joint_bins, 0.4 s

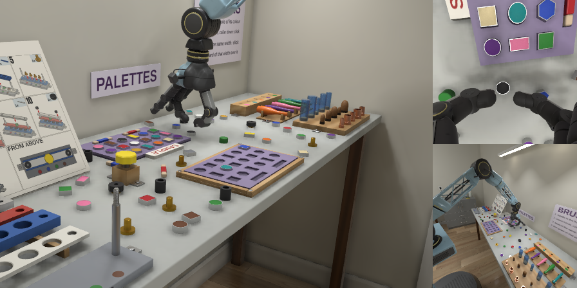R joints 4 48 -8 88 8 41 15, 814 -132 29, 5 -3 -100, 87 -50 6, 25, tips 0 -25 158, 30 123 159, 0 23 160, -30 123 159. Torso joints 450. Camera 489 1177 375, 18 -94 -29, -98 -21 6

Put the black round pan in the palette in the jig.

129 133 129 128 129 123 127 42 128 128 128 128 128 128 128 128 128 128 128 128 128
